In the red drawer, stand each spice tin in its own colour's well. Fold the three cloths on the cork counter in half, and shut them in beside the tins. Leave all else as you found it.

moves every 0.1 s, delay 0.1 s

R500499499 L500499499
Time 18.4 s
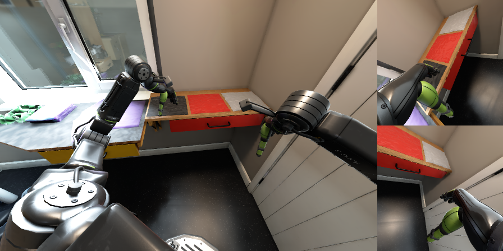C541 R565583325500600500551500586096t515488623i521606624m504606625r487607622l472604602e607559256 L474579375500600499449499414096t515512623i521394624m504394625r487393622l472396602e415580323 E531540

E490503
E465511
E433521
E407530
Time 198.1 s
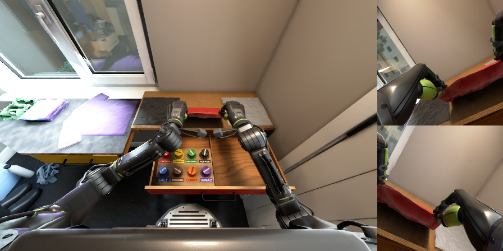C551 R539600355488577563500437577000t515537625i525547625m509551626r490543556l478542550e582621256 L493600356512577563499564423000t513457624i523453624m506450626r490457556l478458551e422611281 E500550

R500470500497500499500 L499470499496500500500e506486519
R500471499497500499500 L499471499496500500500e507486518
R500471499496500500500 L499471499497500500500
R500470499496500500500 L499471498497500500500
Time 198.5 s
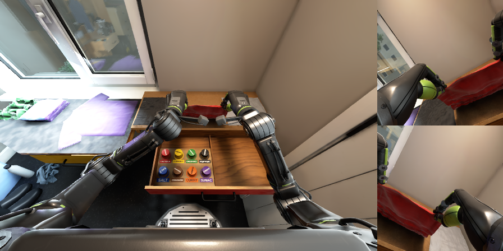C551 R539588355488580559500441581000t515537625i525547625m509551626r490543556l478542550e582616268 L493589356513580558499559419000t513457624i523453624m506450626r490457556l478458551e426605289 E500550

R500471499497500500500 L499472498496500500500
R501473498497500500500 L498474498496500500500
R501475497497500500500 L499475497497500500500
R500479497498500500500 L499480497498500500500e504484514
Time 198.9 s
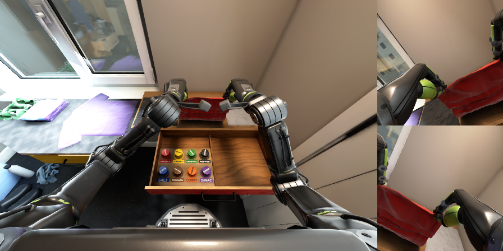C551 R539576354488583554500445584000t515537625i525547625m509551626r490543556l478542550e581610279 L493577355513583554499554416000t513457624i523453624m506450626r490457556l478458551e430599295 E500550

R500484498498501500500 L499485497e499484512
R500490499 L498491498499500501500
hold
hold
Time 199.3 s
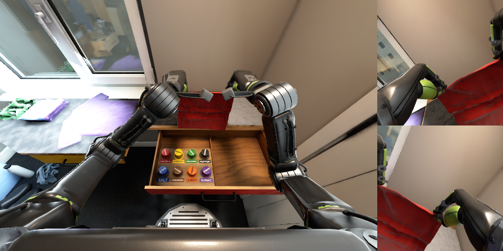C551 R539572354488584553501447585000t515537625i525547625m509551626r490543556l478542550e580607283 L493572354512584552499553415000t513457624i523453625m506450626r490457556l478458551e430595299 E500550

hold
hold
hold
hold
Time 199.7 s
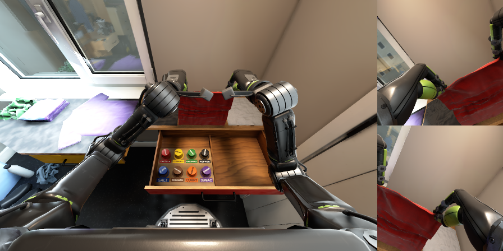C551 R539572354488584553501447585000t515537625i525547625m509551626r490543556l478542550e580607283 L493572354512584552499553415000t513457624i523453624m506450626r490457556l478458551e430595299 E500550

hold
hold
hold
hold
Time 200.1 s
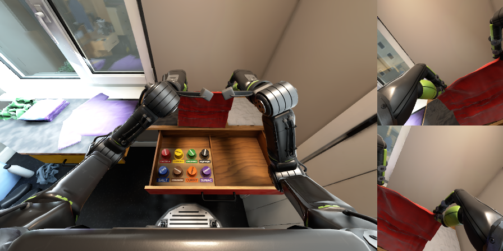C551 R539572354488584553501447585000t515537625i525547625m509551626r490543556l478542550e580607283 L493572354512584552499553415000t513457624i523453625m506450626r490457556l478458551e430595299 E500550

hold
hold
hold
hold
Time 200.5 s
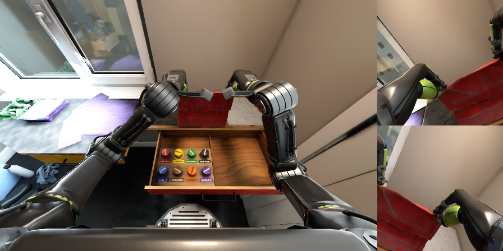C551 R539572354488584553501447585000t515537625i525547625m509551626r490543556l478542550e580607283 L493572354512584552499553415000t513457624i523453624m506450626r490457556l478458551e430595299 E500550

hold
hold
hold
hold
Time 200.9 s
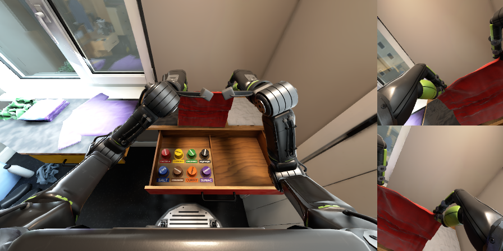C551 R539572354488584553501447585000t515537625i525547625m509551626r490543556l478542550e580607283 L493572354512584552499553415000t513457624i523453624m506450626r490457556l478458551e430595299 E500550

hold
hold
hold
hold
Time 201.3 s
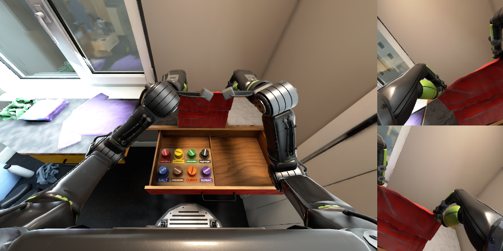C551 R539572354488584553501447585000t515537625i525547625m509551626r490543556l478542550e580607283 L493572354512584552499553415000t513457624i523453624m506450626r490457556l478458551e430595299 E500550

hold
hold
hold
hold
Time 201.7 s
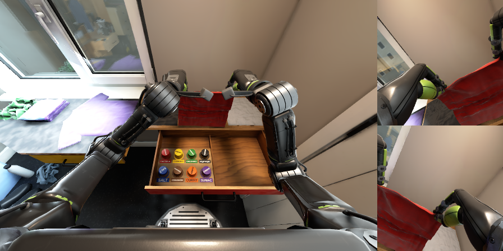C551 R539572354488584553501447585000t515537625i525547625m509551626r490543556l478542550e580607283 L493572354512584552499553415000t513457624i523453625m506450626r490457556l478458551e430595299 E500550

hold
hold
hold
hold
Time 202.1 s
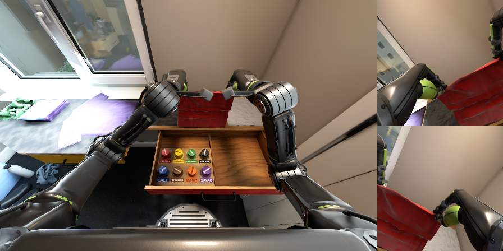C551 R539572354488584553501447585000t515537625i525547625m509551626r490543556l478542550e580607283 L493572354512584552499553415000t513457624i523453624m506450626r490457556l478458551e430595299 E500550

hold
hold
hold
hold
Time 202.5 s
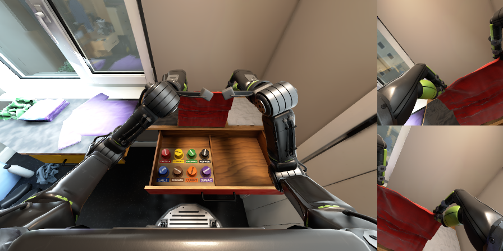C551 R539572354488584553501447585000t515537625i525547625m509551626r490543556l478542550e580607283 L493572354512584552499553415000t513457624i523453624m506450626r490457556l478458551e430595299 E500550

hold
B498501493
B493503479
B488506462
